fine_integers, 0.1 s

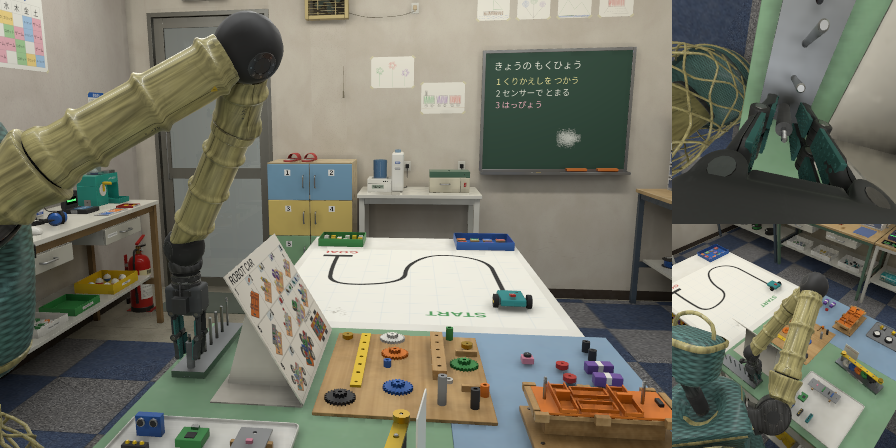R 466 -147 804, 0 0 -100, 68 -73 0, 27. Base. Camera -64 -1298 1309, 63 76 -18, 77 -64 -1
46631,-14694,80419,-29211,-11488,21,2660,0,0,0

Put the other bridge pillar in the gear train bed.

46660,-14627,81795,-29219,-11497,13,2658,8,4,0
